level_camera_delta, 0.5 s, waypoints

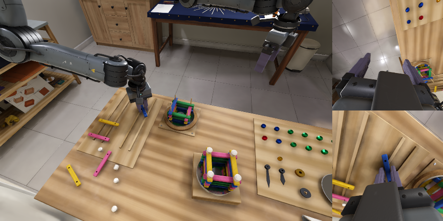R -127 528 470, 0 100 0, 93 0 37, 20. L 364 336 515, 0 100 0, -71 0 -70, 94. Base. Camera 556, -3 76 65, 100 3 0

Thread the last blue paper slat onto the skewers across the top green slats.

R500499500500500500490 L500500500 B500500500
